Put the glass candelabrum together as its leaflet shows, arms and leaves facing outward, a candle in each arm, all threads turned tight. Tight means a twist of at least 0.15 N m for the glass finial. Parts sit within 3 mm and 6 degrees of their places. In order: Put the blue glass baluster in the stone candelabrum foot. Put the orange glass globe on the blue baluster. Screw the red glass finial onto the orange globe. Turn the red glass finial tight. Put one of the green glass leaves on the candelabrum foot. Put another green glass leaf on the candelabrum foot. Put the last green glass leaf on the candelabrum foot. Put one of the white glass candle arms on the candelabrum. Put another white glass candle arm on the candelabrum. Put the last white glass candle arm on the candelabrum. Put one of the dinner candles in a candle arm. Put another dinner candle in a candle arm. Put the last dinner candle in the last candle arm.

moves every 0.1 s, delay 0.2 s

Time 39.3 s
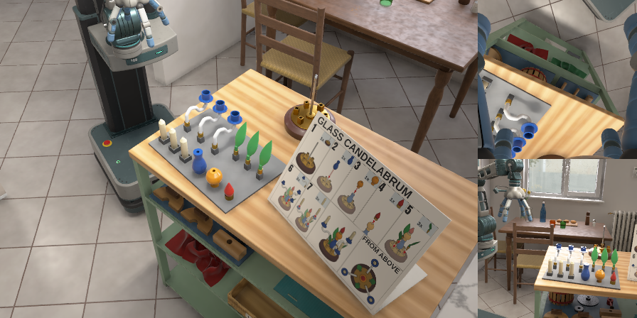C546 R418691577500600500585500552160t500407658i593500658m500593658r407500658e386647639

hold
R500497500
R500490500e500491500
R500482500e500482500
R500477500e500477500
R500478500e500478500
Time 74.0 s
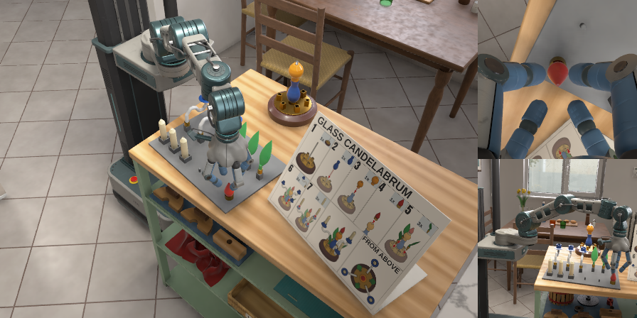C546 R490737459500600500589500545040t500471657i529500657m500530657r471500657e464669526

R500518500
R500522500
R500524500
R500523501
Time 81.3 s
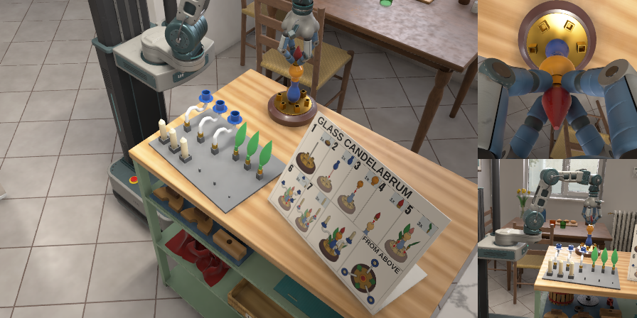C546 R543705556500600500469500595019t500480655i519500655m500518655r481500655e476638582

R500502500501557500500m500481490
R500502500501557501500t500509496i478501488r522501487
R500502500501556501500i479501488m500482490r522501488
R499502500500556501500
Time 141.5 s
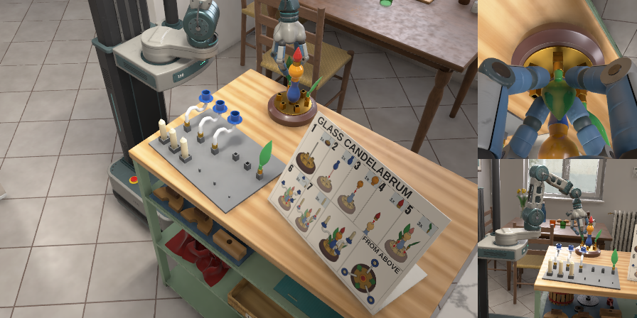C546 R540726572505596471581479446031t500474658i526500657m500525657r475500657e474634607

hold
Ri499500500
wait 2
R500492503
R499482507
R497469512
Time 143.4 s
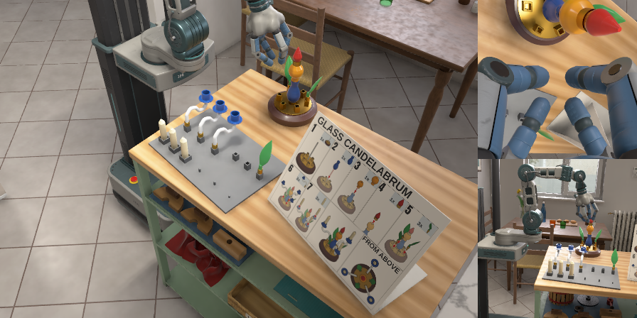C546 R525696538531595491544478413031t500475657i525500657m500525657r475500657e450634590

R498511441511513508500
R499515447507513510500
R500517454504513510500
R502518456501515510500e529535449
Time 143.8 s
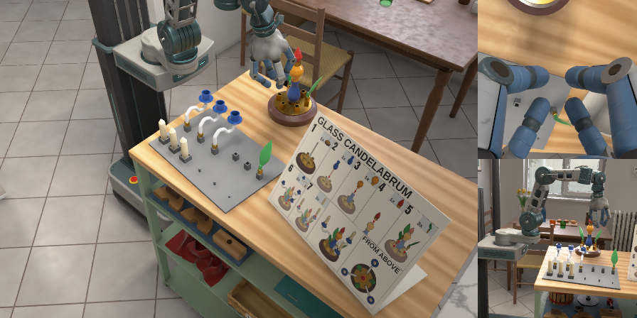C546 R524701515519598502528496404031t500475657i525500657m500525657r475500657e463639563

R502523452498517512500e532544450
R501529451495518513500e531548458
R501530456494516512500e528550466
R499527466495512509500e520545474
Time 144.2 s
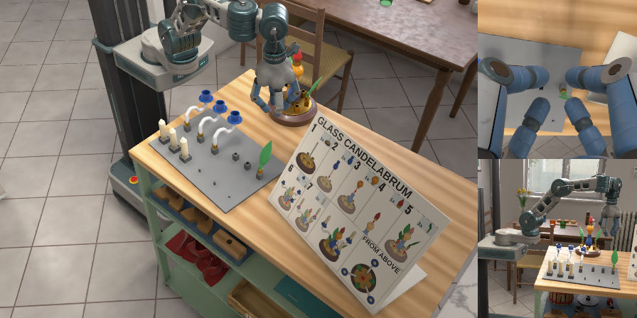C546 R523711495502600498505498400031t500475657i525500657m500525657r475500657e476656543

R497522479497506505500
R496514491
R498506497
hold
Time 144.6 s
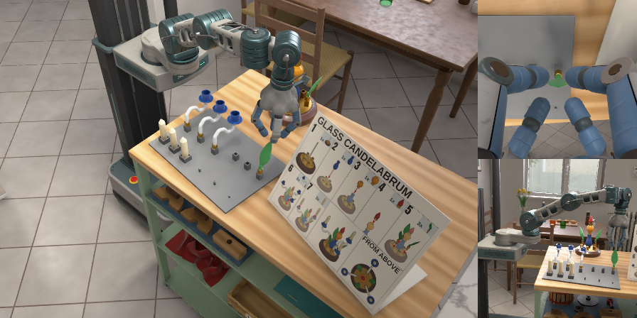C546 R522720486493600495495494400031t500475657i525500657m500525657r475500657e480668536

R501500500
hold
hold
R499505499
R497510498
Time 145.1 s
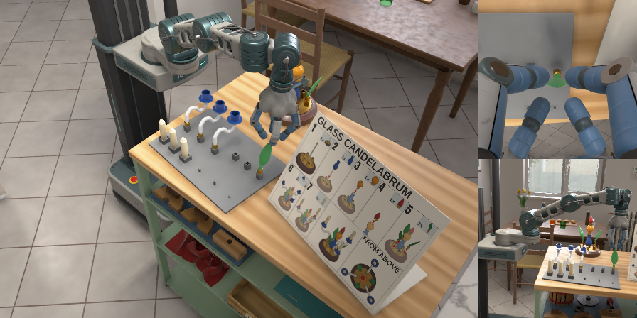C546 R522720485493600494495494400031t500475657i525500657m500525657r475500657e480669535

R495515496
R494518494
R492521493
R492521493
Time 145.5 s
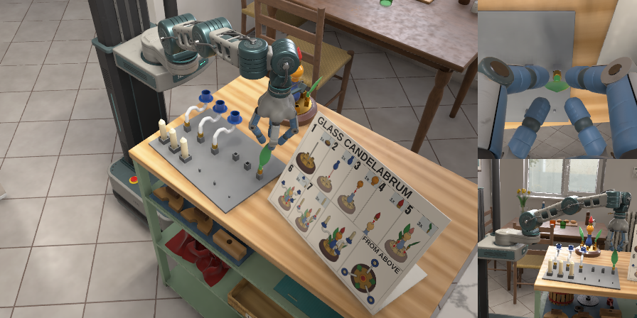C546 R520725484493600494495494400031t500475657i525500657m500525657r475500657e480672533

R493517495
R495512496
R497506498
R499502499
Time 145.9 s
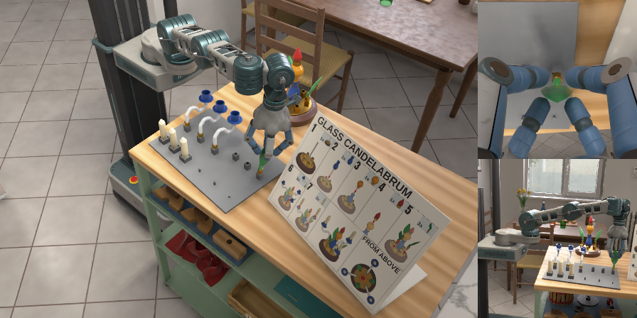C546 R517733482493600494495494400031t500475657i525500657m500525657r475500657e479679529

hold
Rt500505500i496500500m500496500r505500500
Rm500495500
Rt500505500i496500500r505500500
Rt500505500i496500500m500495500r505500500
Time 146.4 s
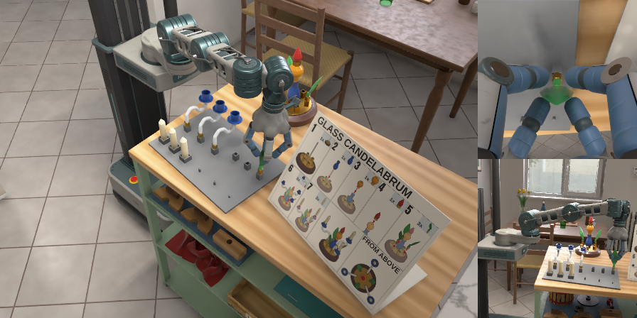C546 R517734481493600494495494400027t500477658i523500657m500523657r477500657e478681528

Rt500505500i496500500m500495500r505500500
Rt500505500i496500500m500495500r505500500
Rt500501500i495500500m500495500r500500499
Ri498500500m500500499r499500499
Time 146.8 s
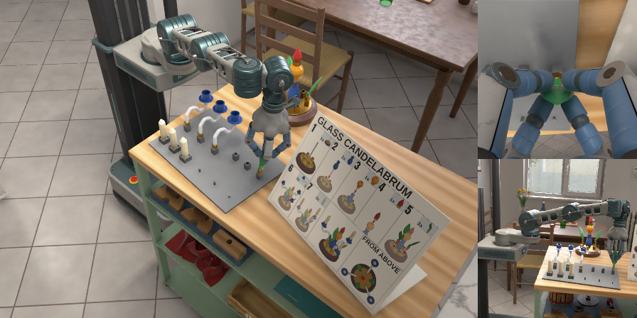C546 R517734481493600494495494400017t500482658i519500657m500518657r482500658e478681528

Rt500504498i496500498m500495497r506500497
Rt500508496i492500495m500491495r512500495
Rt500506497i495500497m500493497r509500497
Rt500505498m500493497r507500498
hold
Ri495500497
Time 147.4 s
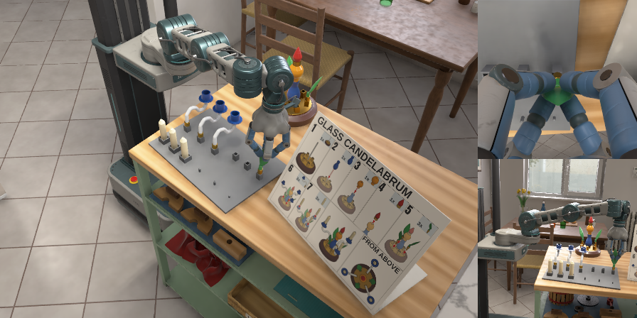C546 R517734481493600494495494400013t500484657i517500657m500517657r484500657e478681528

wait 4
Ri493500497
R501500501
Rt500506497m500493497r507500496
hold
Rr508500496
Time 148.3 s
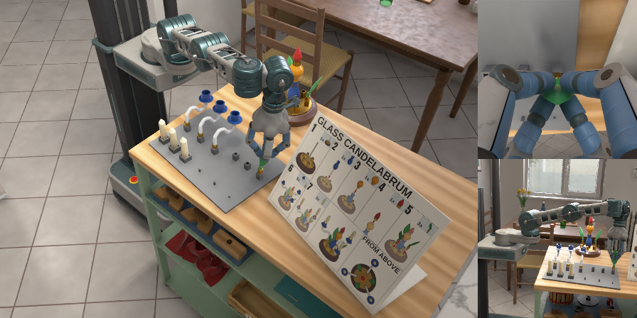C546 R517734481493600494495494400013t500484658i517500657m500516657r484500658e478681528

Ri492500496m500492496r509500496
R501496500t500506497
R501489501
R501479502500499500500
R501471503500497500500
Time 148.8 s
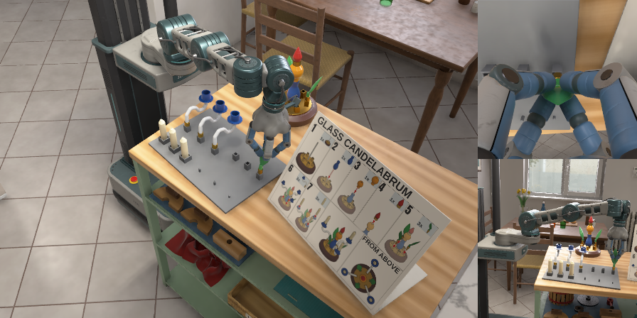C546 R517733481493600494495494400013t500484657i517500657m500516657r484500657e479681528

R502467506501492500500
R502468511503484499500i494500497m500494498r506500497
R502472514505476499500t500504499i496500498m500496499r505500498
R501476516505472499500t500504498i495500498m500495498r506500497
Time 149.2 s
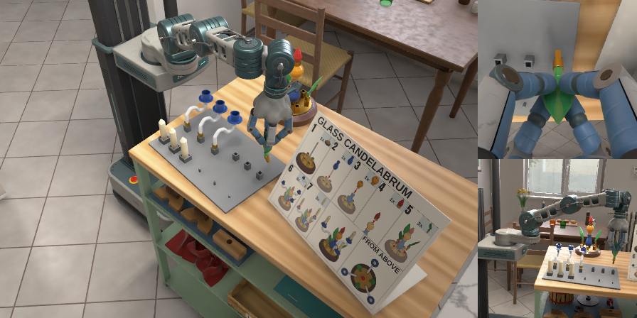C546 R518721483493600495503495400011t500485657i516500656m500515656r485500657e478671532

R502481519504471498500t500505498i494500497m500494497r507500497
R501483522504471497500i493500496m500493496r508500496
R500485525504470497500
R499487529502470496500i493499497e490470529
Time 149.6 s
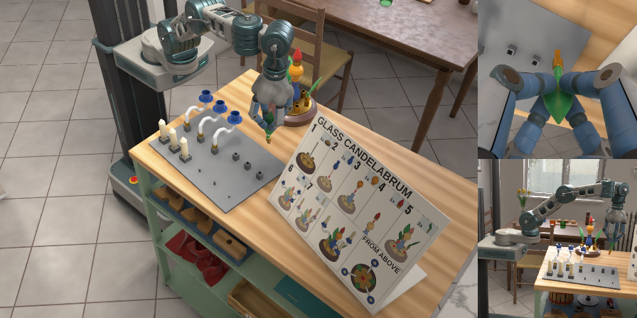C546 R519711492498600500547501412011t500485657i516500656m500515657r485500657e475655543

R499489532501471494500m500493497e487474529
R498491535501471493500e483476529
R498494536500471493500e481479527
R498496534500471494500e481483524
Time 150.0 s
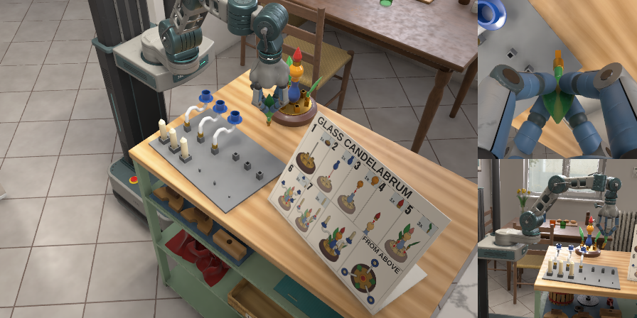C546 R519707503504600503576499435011t500485657i516500656m500515657r485500657e471647553

R500498532499471494500e484488519
R502499528499470495500e487492515
R503500525499470495500e491495511
R504500522499471495500
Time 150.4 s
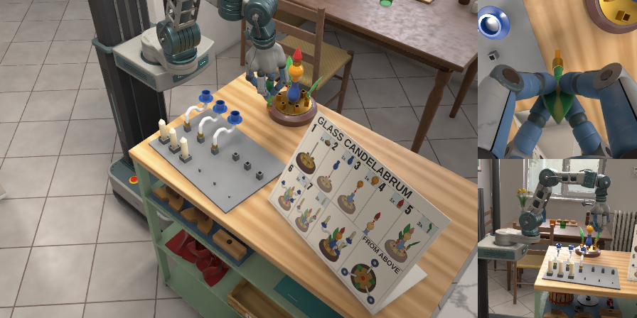C546 R519705517512599505596490473011t500485657i516500656m500515657r485500657e463639563

R505501521498471495500
R506502519498471496500
R507503518498471496500
R507504517497471495500
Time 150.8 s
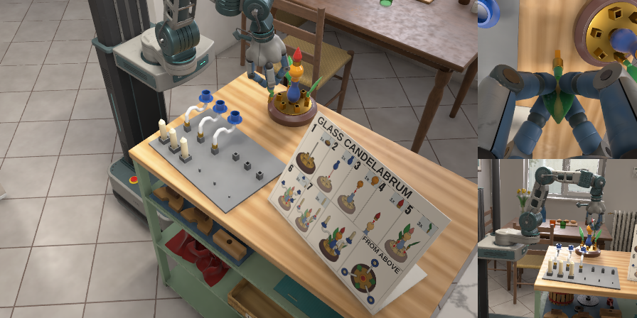C546 R521705528516598508596482521011t500485657i516500656m500515657r485500657e459637569

R507504516497471495500
R507504516497471495500
R509506515497471495500
R509507516497471495500
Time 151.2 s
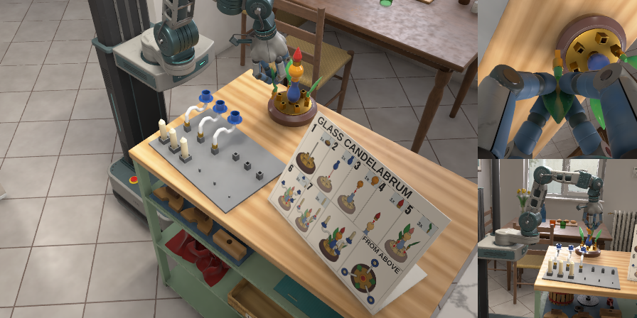C546 R524706534519598511580479556011t500485657i516500656m500515657r485500657e458636570

R509508516497471494500
R509509514497471494500
R510511513496471494500
R510512514496471494500
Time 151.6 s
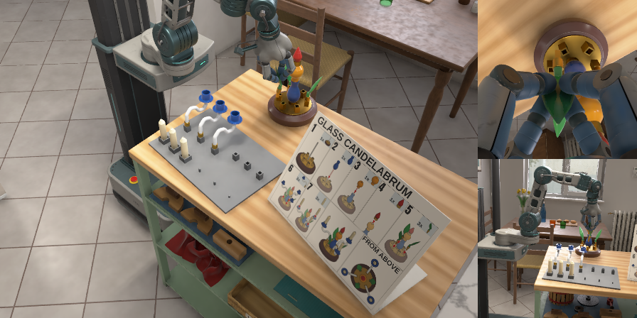C546 R528710541521597515548477585011t500485657i516500656m500515657r485500657e458636570

R509513512497476495500
R506514507498484496500
R502513504499492498500
R500507502499497499500
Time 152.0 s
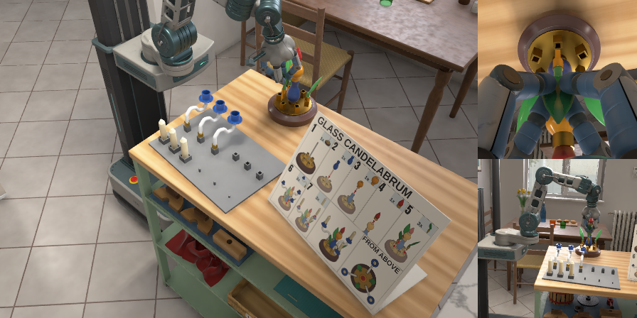C546 R532715546522596518511479597011t500485657i516500656m500515657r485500657e460637570

Ri494499498m500495498r507499497
R500499500t500504498i496499498m500496498r505499497
Ri496499498r505499498
Ri495499498r505499498
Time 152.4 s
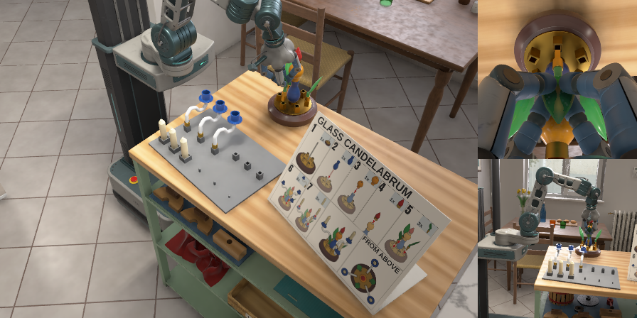C546 R532718547522596518506480598011t500485657i516500657m500515657r485500657e460637569

R500502500500501500500i495499498r506499498
R500505501
R500507501500501500500
R500506500
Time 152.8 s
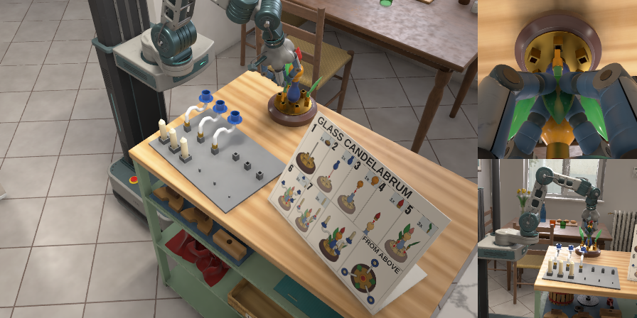C546 R532718547522596518507480598011t500485657i516500657m500515657r485500657e460637570

R499506499
R498507498
R497508497
R497508496
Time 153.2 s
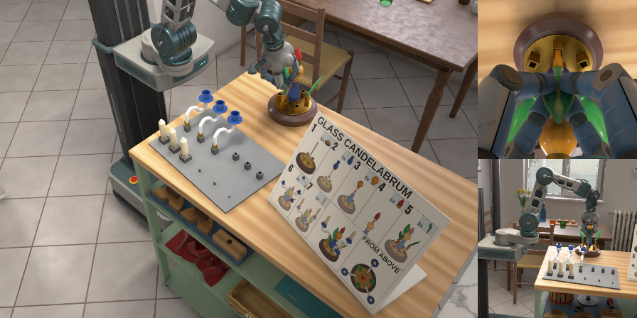C546 R532721546523596518507480598011t500485657i516500657m500515657r485500658e460637569

R498509497
R499509499
R500506500i495499497r506499497
hold
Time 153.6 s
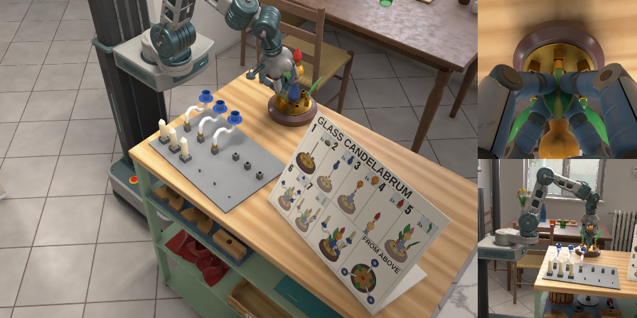C546 R531725545523596518507480598011t500485657i516500657m500515657r485500657e461637568

Ri494499497m500495498r506499496
Rt500505498i493499497m500494498r507499496
Rt500506497i492499497m500493497r508499496
Rt500503498i496499498m500496498r505499498
Rt500501500i500500499m500500499r501500500
Rt500498500i502500500m500502500r498500500
Rt500496500i504500500m500504500r496500500
Rt500491500i508500500m500508500r491500500
R500501500t500491500i510500500m500509500r490500500
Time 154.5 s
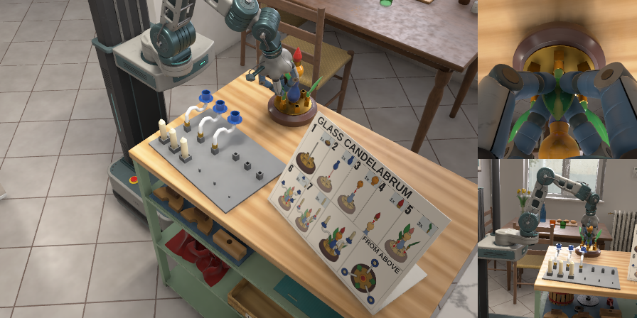C546 R531726545523596518507480598014t500484657i517500656m500516657r484500657e461637568

Rt500494501i506500501m500506501r494500501
Rt500498500i501500501r498500500
Ri499500501
hold
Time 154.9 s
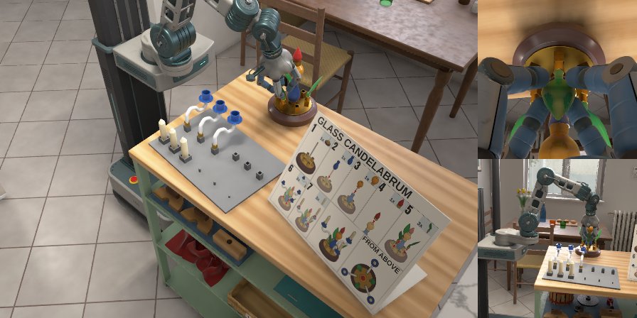C546 R531726545523596518507480598031t500475657i525500657m500525657r475500657e461637568

hold
R497493498
R495484496
R490472492501501500500
R487465489501502501500t500495500i505500500m500505500r495500500
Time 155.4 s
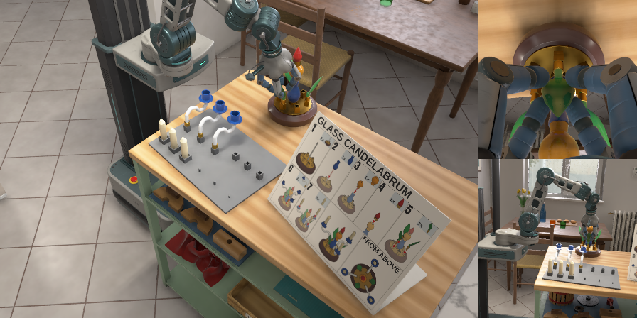C546 R531724545522596518507480598031t500475657i525500658m500525658r475500657e460637568

R482466485500509503500
R478472484500516506500
R477483485500522508500
R479494485500526509500r499500500
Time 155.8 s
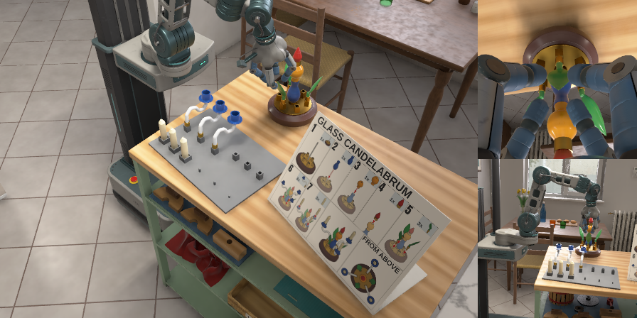C546 R523709539521597515520480596039t500471657i529500658m500529658r471500657e455636569

R479500486501527509500
R479502486501527509500
R478503485501527508500
R478504485501528507500
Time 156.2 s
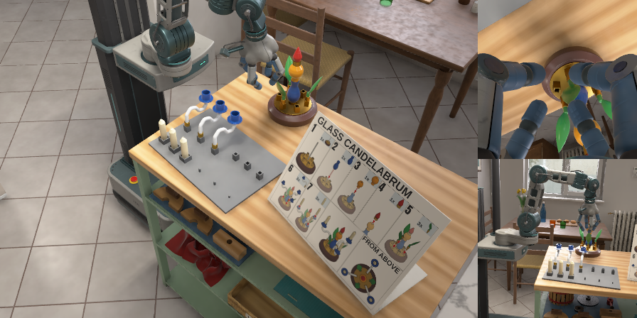C546 R515708533515598510553484583040t500470657i530500658m500530658r471500657e453635571

R478504484500528507500
R478505484499528507500
R478506484499527506500
R478507484498527505500
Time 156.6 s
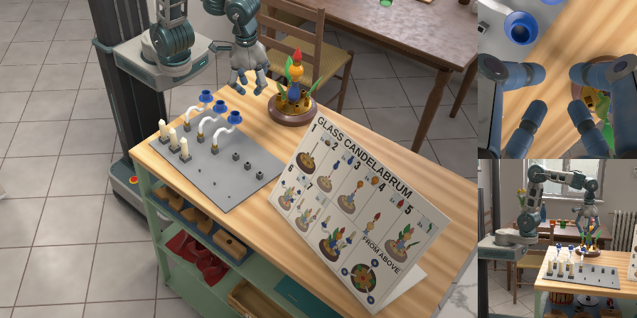C546 R505710526508599507583490555041t500470657i530500658m500530658r470500657e451635573

R480513485497525505500
R483518488496521505500
R491519493497513504500
R497516498
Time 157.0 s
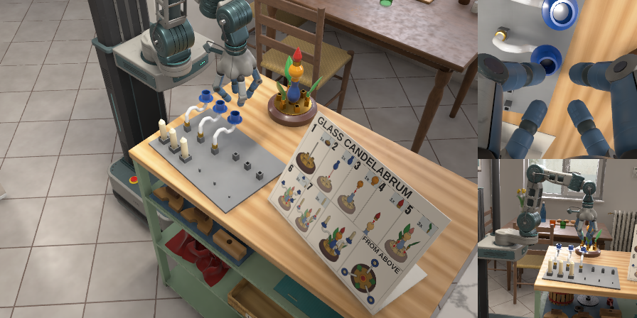C546 R496714520502600502598497520041t500470657i530500658m500530658r470500657e450635573

R500509500
hold
R501500500
hold
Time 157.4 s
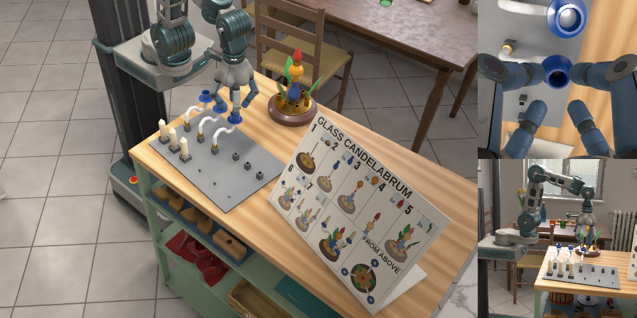C546 R494720519500600500599500512041t500470657i530500658m500530658r470500657e451635573

hold
R499505499
R499512499
R499518499
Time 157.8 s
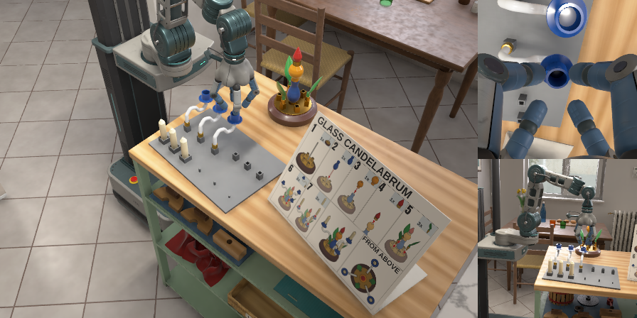C546 R495720519500600500599500512041t500470657i530500658m500530658r470500657e451635573

R500521499
R500518499
R499513500
R499507500
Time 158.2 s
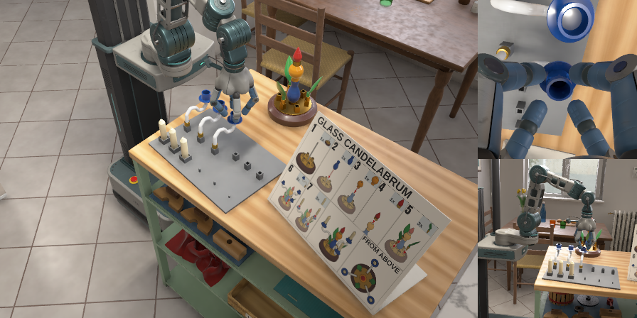C546 R494728518500600500599500512041t500470657i530500658m500530658r470500657e453635571

hold
hold
Rt500504500i495500500m500495500r504500500
hold
Rt500504500i495500500m500495500r504500500
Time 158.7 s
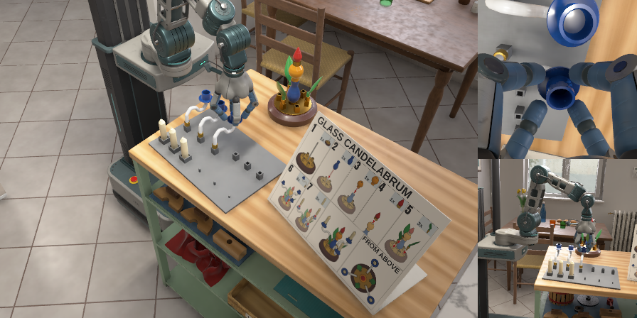C546 R494730518500600500599500512040t500470657i530500658m500530658r470500657e453636570

Rt500504500i495500500m500495500r505500500
Rt500504500i496500500m500495500
Rt500502500i499500499m500499499r502500500
R500500500t500506497i488500494m500488494r510500495
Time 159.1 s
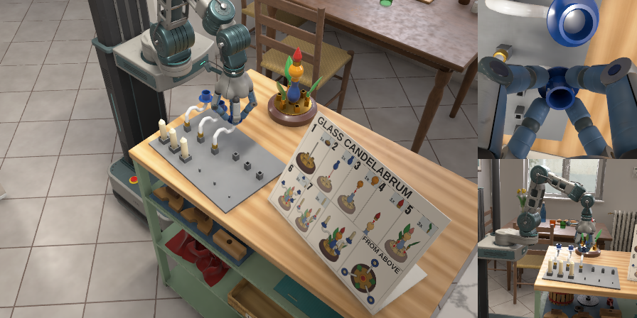C546 R494730518500600500599500512030t500476657i524500658m500524658r476500657e453636570

R500500500t500514492i474500485m500474485r523500487
Rt500519489i467500480m500467480r530500481
Rt500517491i470500482m500470482r526500484
Rt500518490i468500480m500468480r529500481
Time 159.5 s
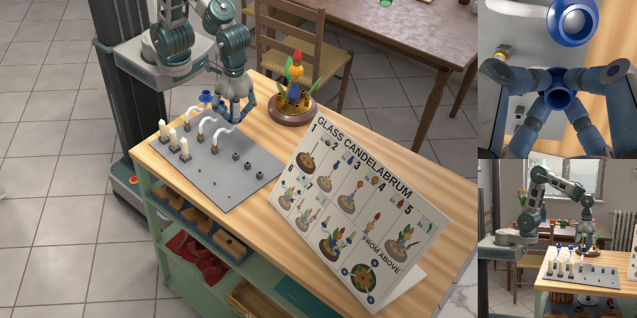C546 R494730518500600500599500512023t500479655i522500656m500521656r480500656e453636570

Rt500521488i464500476m500464475r533500477
Rt500523485i461500471m500461471r537500473
Rt500525484i459500469m500459469r538500471
Rt500524485
hold
R500495500
R499487499
R499479499
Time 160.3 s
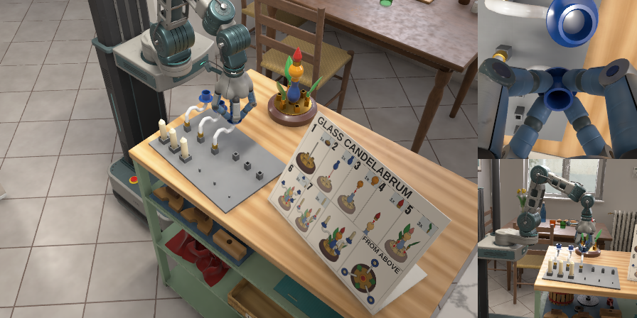C546 R494730518500600501599500512021t500480655i521500656m500521656r480500655e453636570

R500472500
R503470506
R509471514t500521488i463500474m500462473r535500476
R517472523t500524486i459500470m500459469r538500472
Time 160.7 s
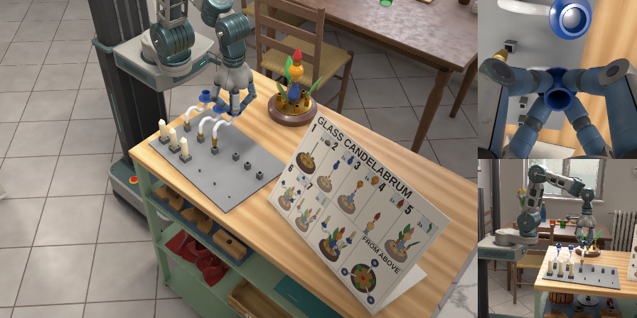C546 R494719519500600500599500512021t500480655i521500656m500521656r480500655e451635573

R523473531i459500469
R527474537
R529476541500499500500
R531478542
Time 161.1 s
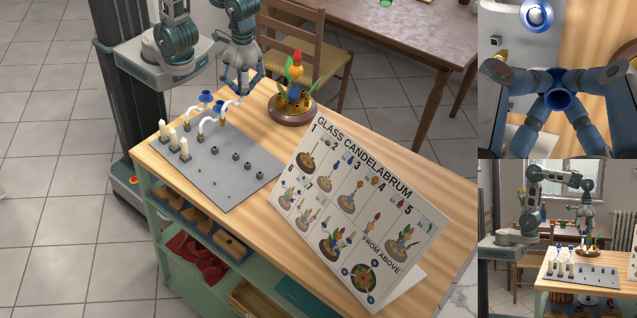C546 R502709529500600500599500512021t500480655i521500656m500521656r480500655e451634579

R532480541
R532482541
R533484542501501500500
R534485542
